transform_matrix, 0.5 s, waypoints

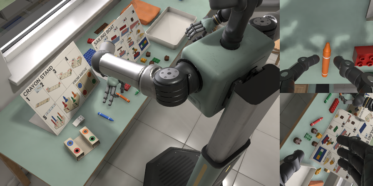R 458 -303 263, 34 69 -64, 14 64 76, 56, tips 0 -48 145, 23 26 146, 0 26 147, -23 27 147. L 513 158 27, -29 -8 -95, 25 -97 0, 23, tips 0 21 145, 23 -101 131, 0 -19 147, -23 -102 130. Base. Camera -328 697 1336, 47 -39 -79, -60 -80 3
right matrix: -0.931 0.135 0.340 0.458 0.344 0.641 0.686 -0.303 -0.125 0.756 -0.643 0.263; gripper: 0.056; thumb: 0.000 -0.048 0.145; index: 0.023 0.026 0.146; middle: 0.000 0.026 0.147; ring: -0.023 0.027 0.147
left matrix: 0.922 0.253 -0.293 0.513 0.241 -0.967 -0.079 0.158 -0.303 0.003 -0.953 0.027; gripper: 0.023; thumb: 0.000 0.021 0.145; index: 0.023 -0.101 0.131; middle: 0.000 -0.019 0.147; ring: -0.023 -0.102 0.130
base: 0.000 0.000 0.000

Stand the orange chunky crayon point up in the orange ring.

right matrix: -0.931 0.135 0.340 0.458 0.344 0.641 0.686 -0.303 -0.125 0.755 -0.644 0.263; ring: -0.023 0.026 0.147
left matrix: 0.922 0.252 -0.293 0.512 0.240 -0.968 -0.079 0.157 -0.304 0.003 -0.953 0.013; thumb: 0.000 0.021 0.144; index: 0.023 -0.103 0.128; middle: 0.000 -0.020 0.147; ring: -0.023 -0.103 0.129
